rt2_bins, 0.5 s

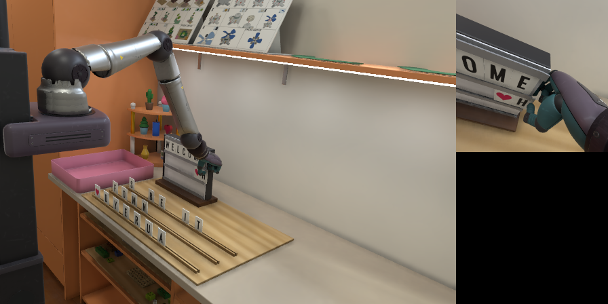R 667 138 148, 12 27 -96, 99 -9 10, 7, tips 17 31 107, 18 63 108, 7 43 70, -10 41 61, -22 40 54. Base. Camera -298 -1041 696, 64 71 -28, 75 -65 8

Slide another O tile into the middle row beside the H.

0 108 99 125 126 128 128 239 128 129 128 128 128 128 127 128 130 128 128 129 127 128 129 128 128 128
